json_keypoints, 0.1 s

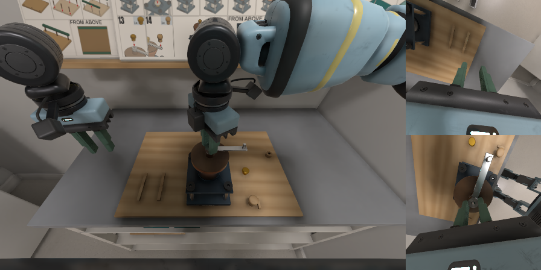R 408 -16 1079, -1 0 -100, -86 -50 1, 22. L 407 252 1074, 0 -1 -100, -14 99 -1, 29. Base. Head 0 46. Camera 177 0 1351, 70 0 -72, 0 -100 0
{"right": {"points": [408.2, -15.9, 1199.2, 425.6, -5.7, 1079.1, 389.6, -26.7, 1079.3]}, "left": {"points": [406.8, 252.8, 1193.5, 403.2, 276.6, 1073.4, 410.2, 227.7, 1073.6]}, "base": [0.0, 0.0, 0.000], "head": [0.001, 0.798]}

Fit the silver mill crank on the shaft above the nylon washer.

{"right": {"points": [408.2, -15.8, 1196.8, 416.3, -11.2, 1076.7, 399.0, -21.2, 1076.8]}, "left": {"points": [406.8, 252.8, 1193.5, 403.2, 276.6, 1073.4, 410.2, 227.8, 1073.6]}, "base": [0.0, -0.1, 0.000], "head": [0.001, 0.796]}
